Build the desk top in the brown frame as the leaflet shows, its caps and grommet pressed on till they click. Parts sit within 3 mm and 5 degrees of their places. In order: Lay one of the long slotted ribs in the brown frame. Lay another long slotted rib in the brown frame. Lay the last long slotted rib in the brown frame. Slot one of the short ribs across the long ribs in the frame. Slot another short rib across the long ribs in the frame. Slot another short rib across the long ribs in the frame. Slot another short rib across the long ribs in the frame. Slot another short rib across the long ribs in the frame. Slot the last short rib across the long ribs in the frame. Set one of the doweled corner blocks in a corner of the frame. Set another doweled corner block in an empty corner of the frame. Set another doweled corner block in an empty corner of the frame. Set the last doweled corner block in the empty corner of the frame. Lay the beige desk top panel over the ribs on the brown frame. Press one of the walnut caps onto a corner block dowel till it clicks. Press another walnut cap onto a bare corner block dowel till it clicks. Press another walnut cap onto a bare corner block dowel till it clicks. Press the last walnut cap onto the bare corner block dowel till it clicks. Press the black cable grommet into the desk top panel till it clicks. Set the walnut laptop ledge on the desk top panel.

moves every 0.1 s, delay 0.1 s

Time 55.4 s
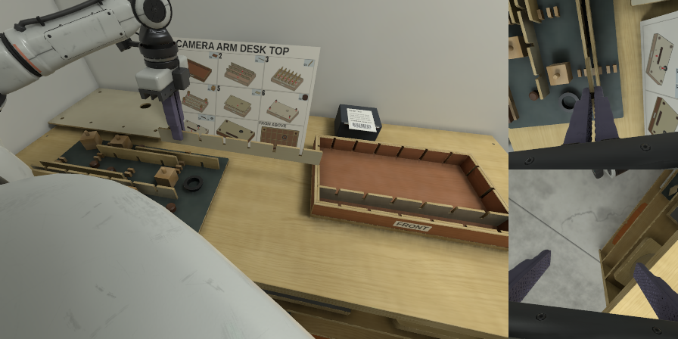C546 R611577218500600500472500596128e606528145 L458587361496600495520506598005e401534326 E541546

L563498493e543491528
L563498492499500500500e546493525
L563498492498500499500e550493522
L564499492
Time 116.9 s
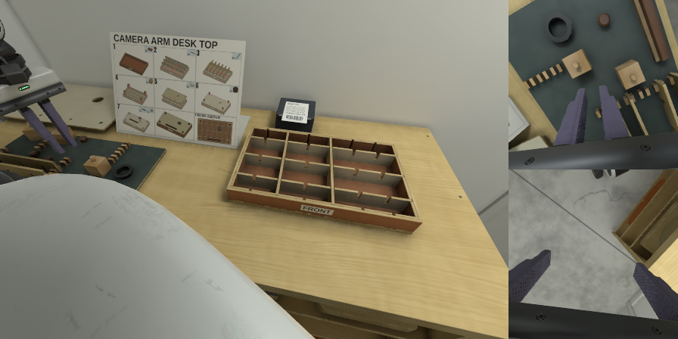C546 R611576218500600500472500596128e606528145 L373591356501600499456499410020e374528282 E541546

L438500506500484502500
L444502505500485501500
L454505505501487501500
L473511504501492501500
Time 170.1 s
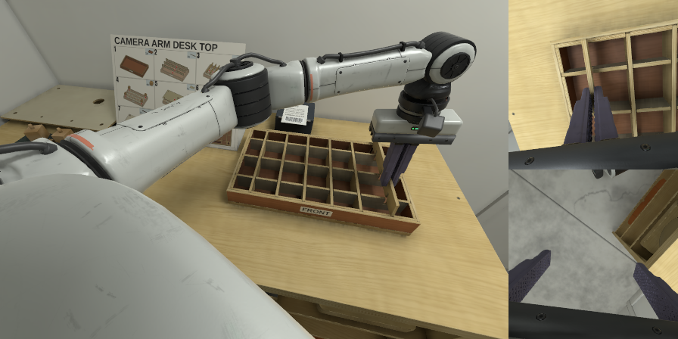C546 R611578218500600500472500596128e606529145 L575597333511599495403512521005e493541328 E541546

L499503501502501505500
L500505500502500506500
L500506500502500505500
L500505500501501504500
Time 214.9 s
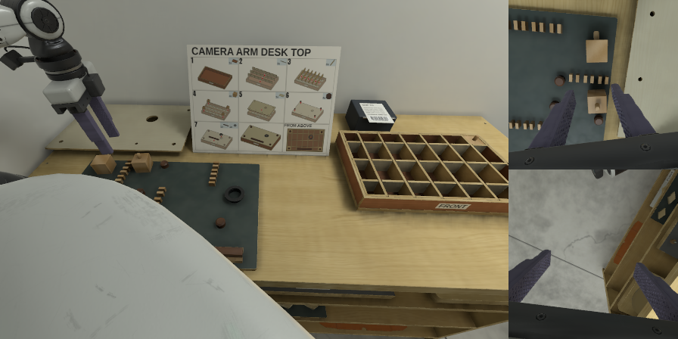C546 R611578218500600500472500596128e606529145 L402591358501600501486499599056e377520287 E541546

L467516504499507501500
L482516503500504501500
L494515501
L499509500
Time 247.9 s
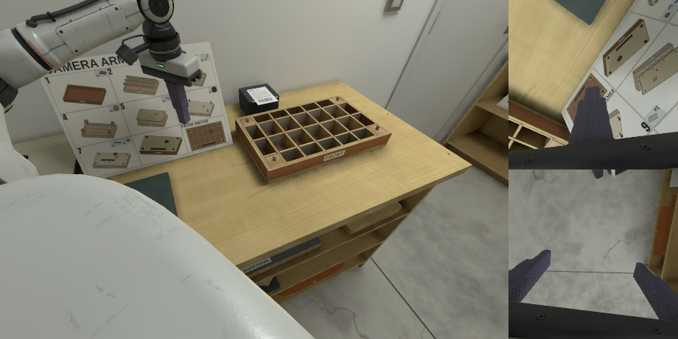C546 R611579218500600500472500596128e606528144 L451586378498600508409495542000e398534322 E541546

hold
B500500502
B500500512
B500500528
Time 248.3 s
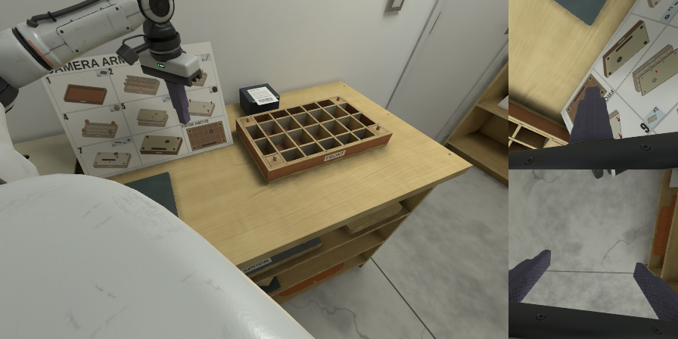C546 R611579218500600500472500596128e606528144 L451586378498600508409495542000e398534323 E541546

R500500501 L498501500 B500500545
B500500556
R499500501 B500500559
L500500500 B500500554
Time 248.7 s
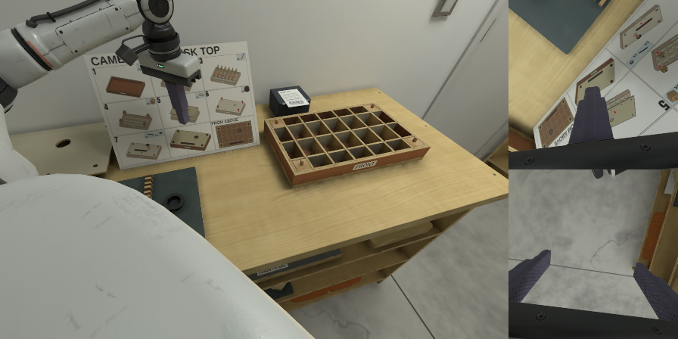C546 R611579218500600500472500596128e606528145 L451586378498600508409495542000e398534322 E541546

R500500500 B500500543
B500500527
B500500510
R501500498 L502499500
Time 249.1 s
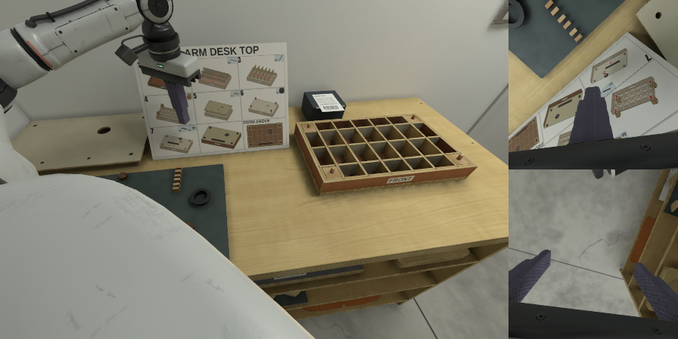C546 R611579218500600500472500596128e606528145 L451586378498600508409495542000e398534322 E541546

hold
R500500500
hold
hold
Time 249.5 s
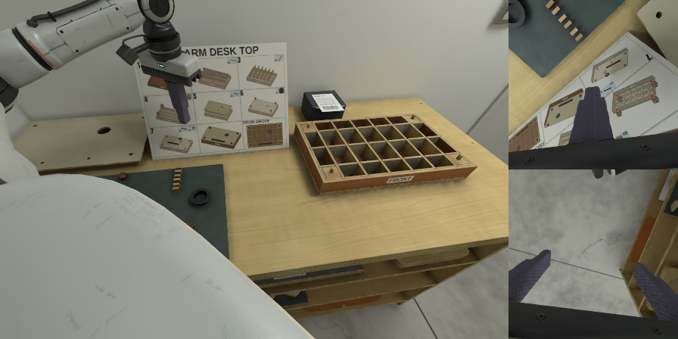C546 R611579218500600500472500596128e606528144 L451586378498600508409495542000e398534323 E541546

hold
L490500499501496500500
L477500499501491499500
L462500498502486498500
L451499497502481498500
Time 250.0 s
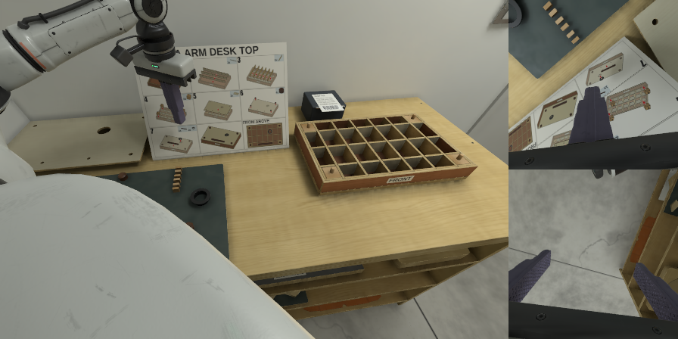C546 R611579218500600500472500596128e606528144 L444586377498600509406495533000e392535317 E541546

L442500497503476498500
L437501499503473498500
L436503504503475497500
L437505511503478497500e489506479
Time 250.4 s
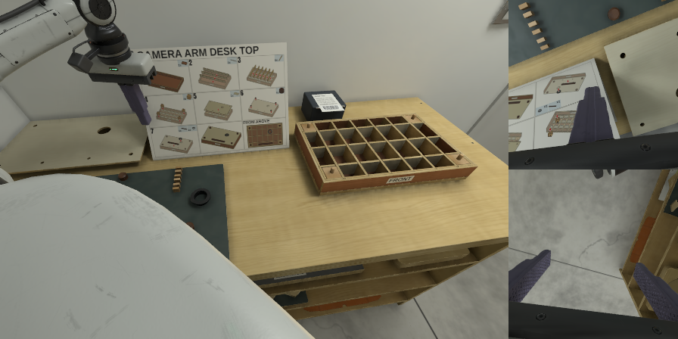C546 R611579218500600500472500596128e606528144 L418586377498599513400498496000e382537303 E541546

L441508520503477497500
L444511528504475497500
L446512533504475497500
L449513534504476497500
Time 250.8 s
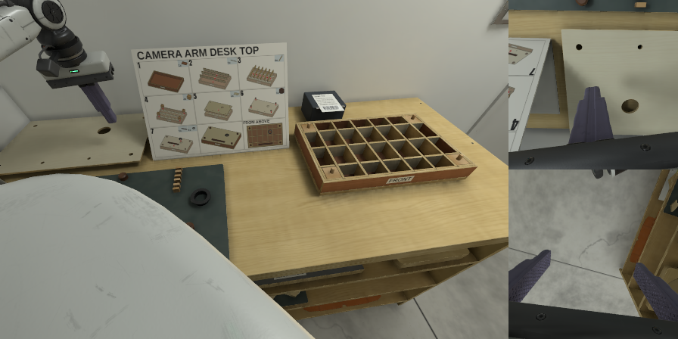C546 R611579218500600500472500596128e606528144 L392590386498599517408505461000e382537303 E541546

L457516529503480498500
L468519522503485498500
L483521513502492499500
L495520506
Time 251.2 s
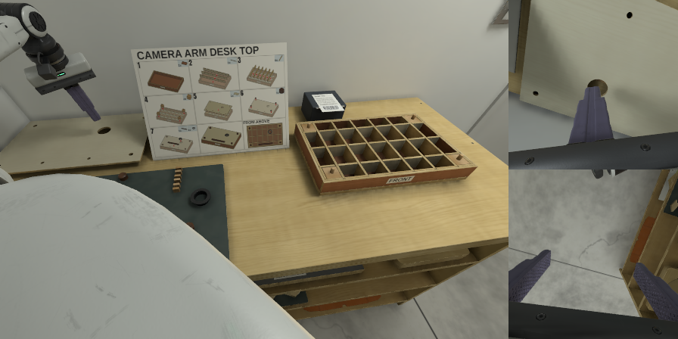C546 R611579218500600500472500596128e606528144 L374599397498598520423511437000e386537309 E541546

L500512502
hold
L501500500
hold
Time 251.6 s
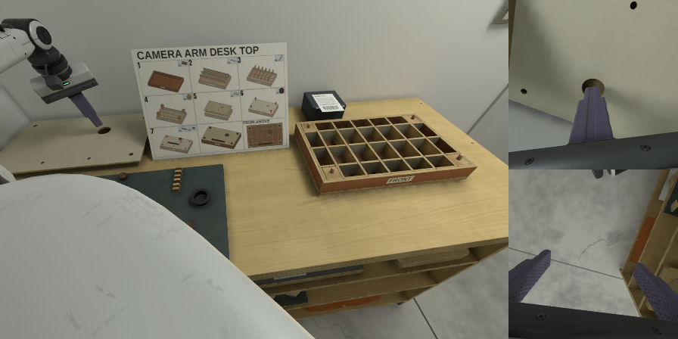C546 R611579218500600500472500596128e606528144 L374602398497598520423511437000e386537310 E541546

hold
hold
hold
L499506502
L499512504500499501500
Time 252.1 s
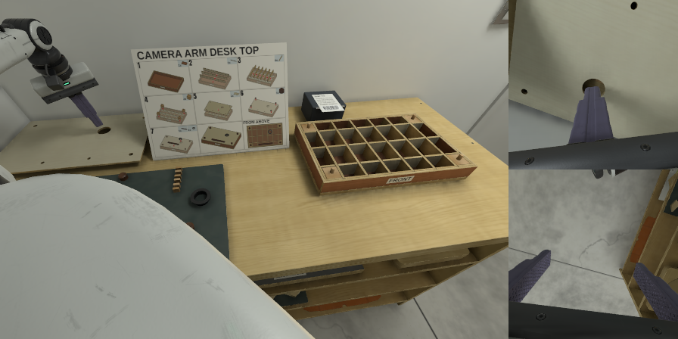C546 R611579218500600500472500596128e606528144 L374603398497598521423511438000e386537310 E541546

L499514504
L499514504
L499513503
L499512503
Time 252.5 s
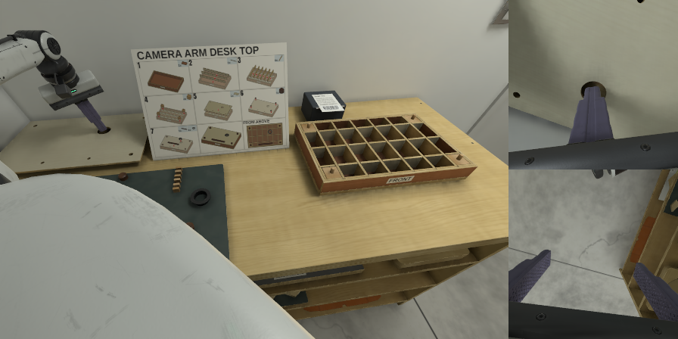C546 R611579218500600500472500596128e606528144 L373609400496598520423510437000e388537312 E541546

L500511503
L500509502
L499505501
hold
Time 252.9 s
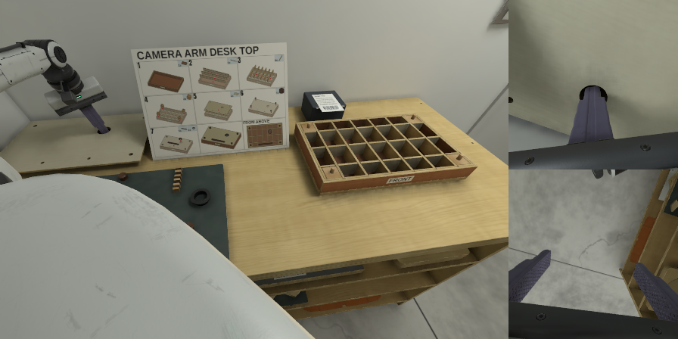C546 R611579218500600500472500596128e606528144 L373613401496598520423510437000e389537314 E541546

L500500500
hold
L499500500500500500532
hold
hold
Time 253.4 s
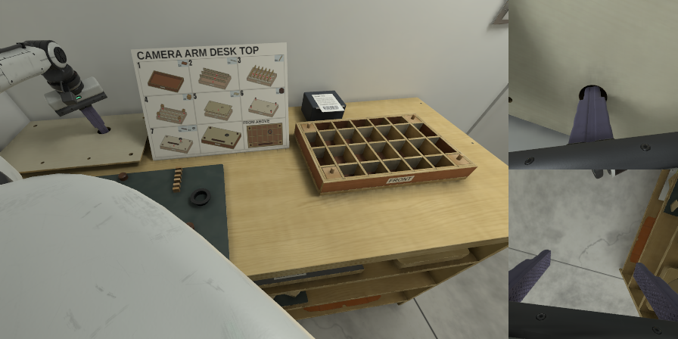C546 R611579218500600500472500596128e606528144 L373613401496598520423510437000e389537314 E541546

hold
hold
hold
hold
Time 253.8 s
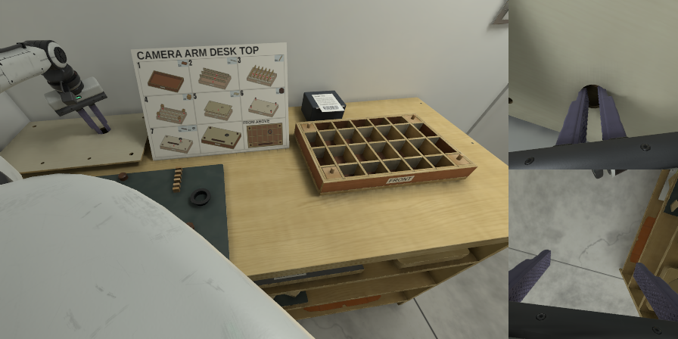C546 R611579218500600500472500596128e606528144 L373613401496598521423510437017e389537314 E541546

hold
hold
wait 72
L501491500
L502480499
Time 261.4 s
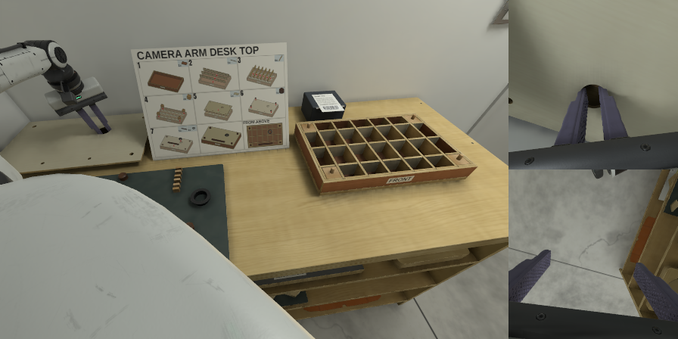C546 R611579218500600500472500596128e606528144 L373612401496598520423510437018e389537313 E541546

L503471498
L504469493
L506474479e485504477
L507481464e477508463
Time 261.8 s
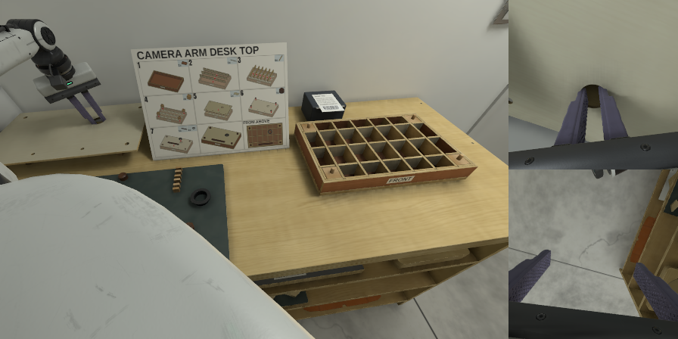C546 R611578218500600500472500596128e606528144 L375600396496598521423510437018e385537307 E541546

L508485453
L510487448
L510488446
L510488447
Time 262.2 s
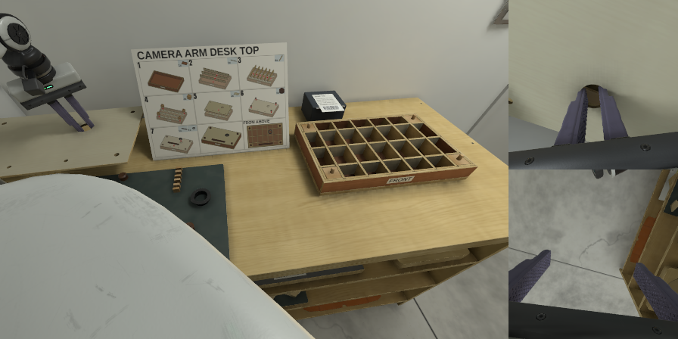C546 R611579218500600500472500596128e606528144 L379594375496598521423511437018e375540286 E541546

L512487447e491506457
L516487449499500500500
L527489456
L538491466499499500500
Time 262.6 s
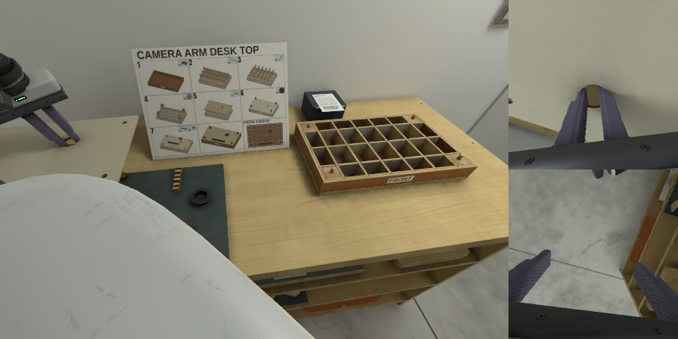C546 R611578218500600500472500596128e606528145 L387589354496597522424511436018e372542268 E541546

L548494481498498500500e500499504
L553497494498498500500e501498522
L556498502499499500500e503494533
L556499505499499500500e505493540
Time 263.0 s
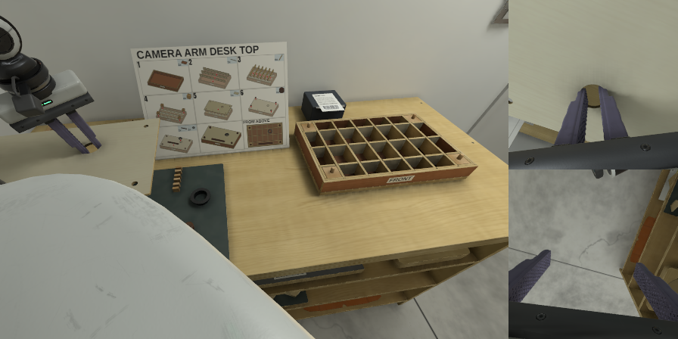C546 R611579218500600500472500596128e606528144 L412587350495597522427511433018e373541274 E541546

L556499506499498500500
L556499507
L556499507499499499500
L555499506499498499500
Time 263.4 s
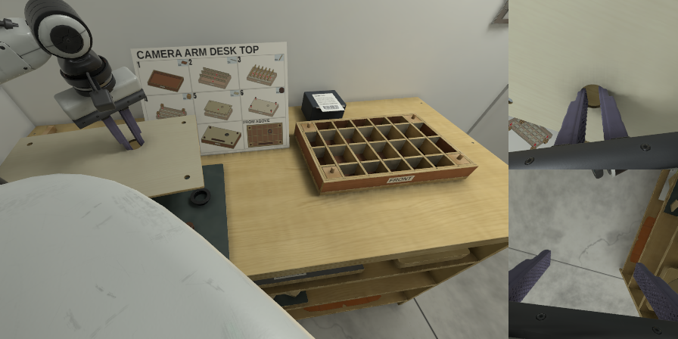C546 R611578218500600500472500596128e606528144 L433587352494598521429511430018e378537294 E541546

L555498506499498500500
L554498506
L552498506499499500500
L547499506499499500500
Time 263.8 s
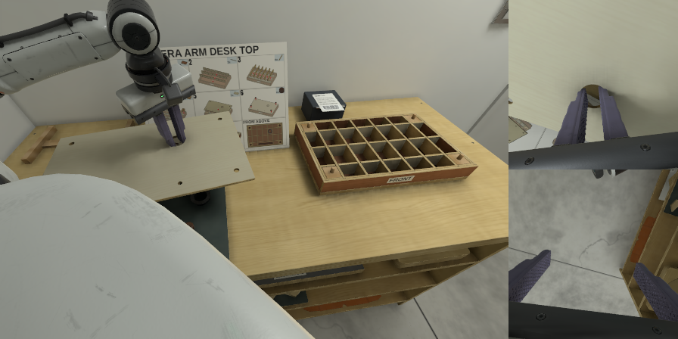C546 R611578218500600500472500596128e606528144 L457587355494598520432510428018e391535316 E541546

L537499504500499500500
L525498502
L512498501
hold
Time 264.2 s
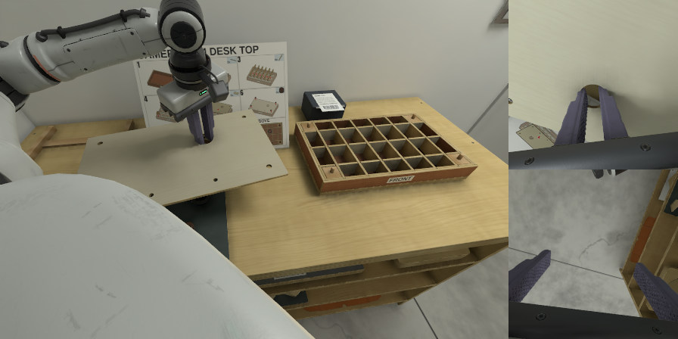C546 R611578218500600500471500596128e606528144 L469587357494598520433511427018e401535325 E541546

hold
hold
hold
hold
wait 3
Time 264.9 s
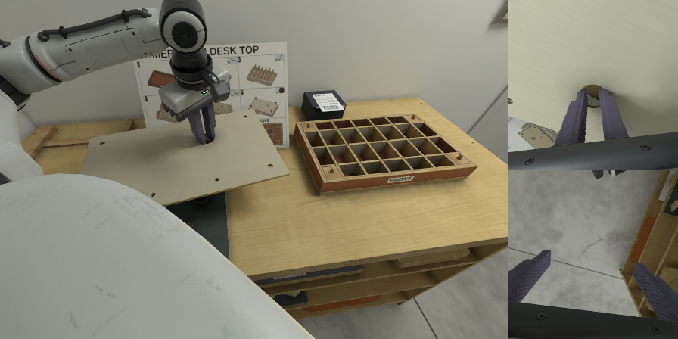C546 R611578218500600500472500596128e606528144 L468587357494598521433511427019e401535325 E541546

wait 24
B500500499
B500500497
B500500494
B500500492
B500500490
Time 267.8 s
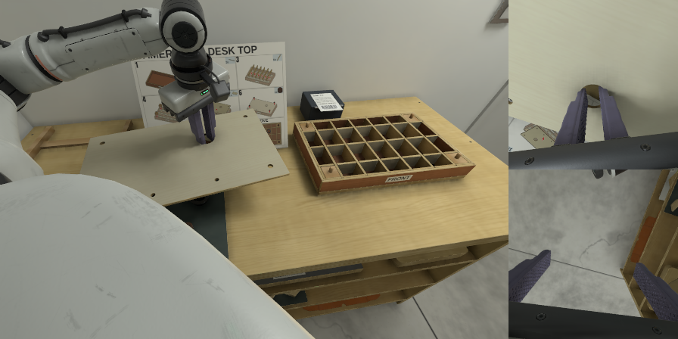C546 R611578218500600500472500596128e606528144 L468587357494598521433511427019e401535325 E541546

B500500488
B500500486
B500500484
B500500484
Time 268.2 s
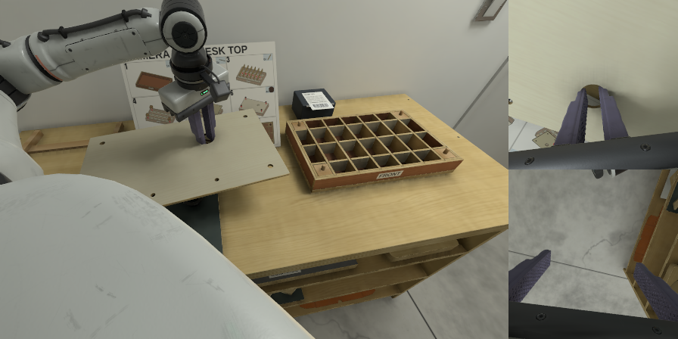C546 R611578218500600500472500596128e605528144 L468587357494598521433511427019e401535326 E541546

B500500484
B500500484
B500500484
B500500485
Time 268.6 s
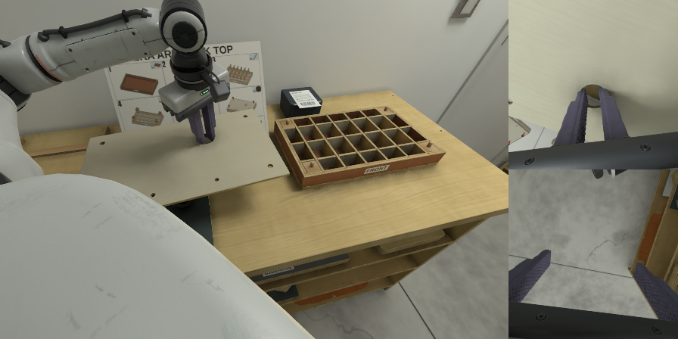C546 R611578218500600500472500596128e605528144 L468587357494598521433511427019e401535326 E541546

B500500487
B500500489
B500500490
B500500492
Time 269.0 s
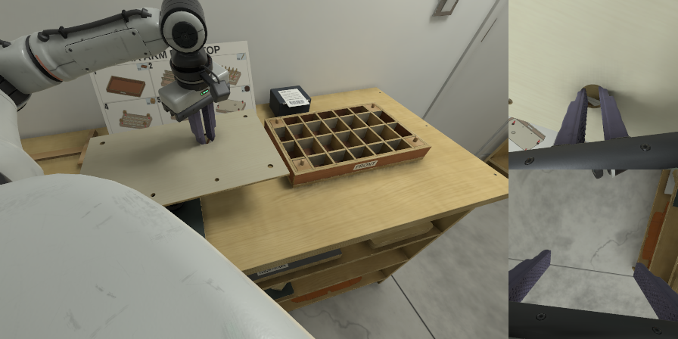C546 R611578218500600500472500596128e605528144 L468587357494598521433511427019e401535325 E541546

B500500496
B500500499
B500500498
B500500496
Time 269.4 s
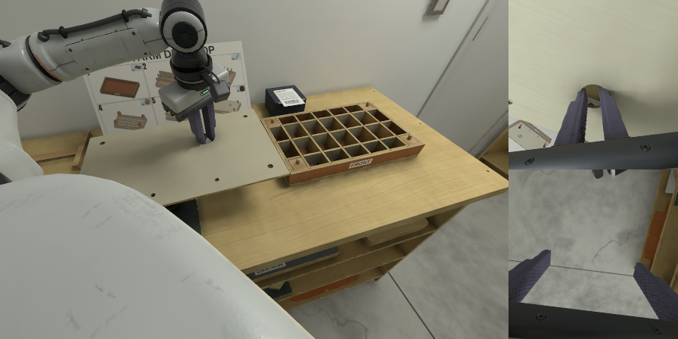C546 R611578218500600500472500596128e606528144 L468587357494598521433511427019e401535325 E541546

B500500494
B500500492
B500500489
B500500487
